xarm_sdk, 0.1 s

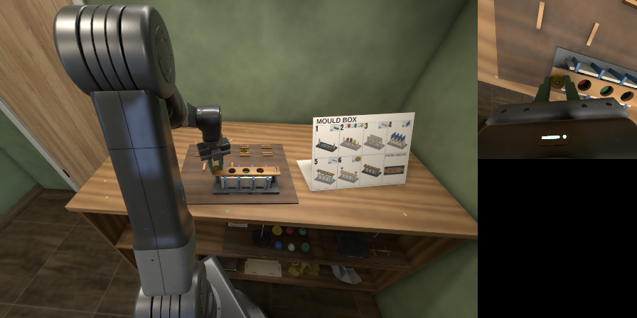R 393 -278 960, 0 0 -100, -22 -98 0, 27. Base. Head -34 42. Camera -100 -49 1489, 61 -42 -67, -57 -82 0
arm.set_servo_cartesian([392.5, -278.3, 960.2, 180.0, -0.1, -12.6])
arm.set_gripper_position(210)
base.move(0.0, 0.0, 0.0)
head.move(-34.4, 41.9)

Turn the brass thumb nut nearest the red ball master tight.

arm.set_servo_cartesian([393.1, -278.1, 960.7, 180.0, 0.0, -18.7])
arm.set_gripper_position(163)
base.move(-0.1, 0.0, 0.0)
